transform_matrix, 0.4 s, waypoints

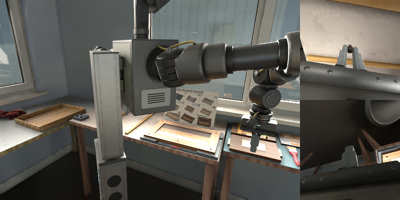R 381 -345 212, 0 0 -100, -59 81 0, 0. L 96 508 93, 0 1 -100, 81 59 0, 15. Base. Camera -207 -756 593, 35 89 -30, 93 -36 0
right matrix: -0.806 -0.592 0.001 0.381 -0.592 0.806 0.002 -0.345 -0.002 0.002 -1.000 0.212; gripper: 0.000
left matrix: -0.591 0.807 -0.004 0.096 0.807 0.591 0.009 0.508 0.010 0.002 -1.000 0.093; gripper: 0.015
base: 0.000 0.000 0.000

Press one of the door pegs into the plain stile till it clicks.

right matrix: -0.806 -0.592 0.000 0.381 -0.592 0.806 0.003 -0.345 -0.001 0.002 -1.000 0.212
left matrix: -0.556 0.831 -0.004 0.220 0.831 0.556 0.000 0.413 0.003 -0.003 -1.000 0.093; gripper: 0.000
